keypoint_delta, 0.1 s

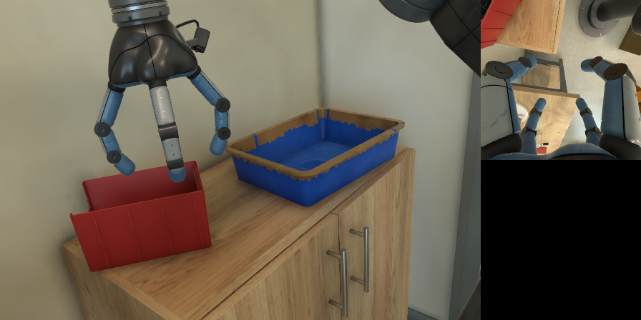R -102 172 454, 3 100 -2, 24 -2 -97, 96, tips 0 -60 147, 52 0 147, 0 52 147, -52 0 147. Camera 453, -5 39 92, 99 12 0

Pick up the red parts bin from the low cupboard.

R480512532473500475533500531t500509500i495500500m500495500r505500500
